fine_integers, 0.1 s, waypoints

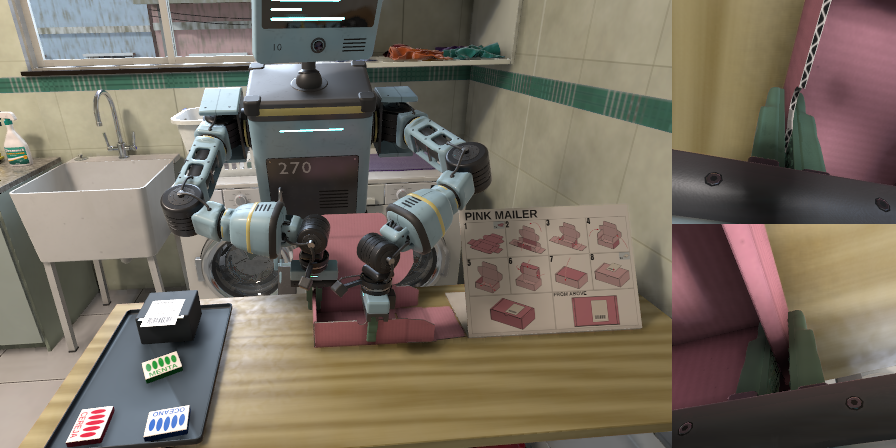R 396 -14 823, -13 -3 -99, -2 -100 4, 9. L 513 113 810, 2 -6 -100, -100 0 -2, 2. Base. Camera 1301 -11 1440, -91 6 -40, 7 100 -2
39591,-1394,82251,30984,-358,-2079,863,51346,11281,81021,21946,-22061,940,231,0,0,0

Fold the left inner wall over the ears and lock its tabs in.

39862,-1343,82220,30783,-426,-2129,641,50966,11003,81073,21886,-22192,783,0,15,-3,-3
